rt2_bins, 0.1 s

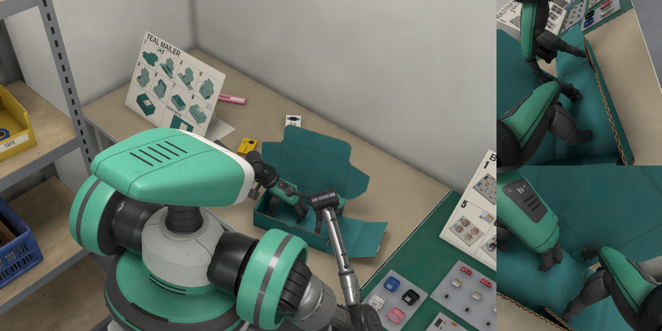R 501 -171 54, 0 0 -100, 100 7 0, 96, tips 13 -17 121, 23 111 122, 6 106 126, -10 40 66, -21 39 60. L 490 -58 17, 1 0 -100, -22 98 -1, 66, tips 15 -7 124, 24 -86 125, 6 -89 125, -10 -41 65, -21 -39 59. Base. Camera -517 -415 1269, 64 31 -70, 44 -90 0

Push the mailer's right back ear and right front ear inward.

0 129 129 128 128 128 128 0 129 128 129 128 126 129 128 128 128 128 128 128 128 128 128 128 128 128 128 128 128 74 128 128 128 128 128 128 128 128 128 128 128 128 128 128 128 128 128 128
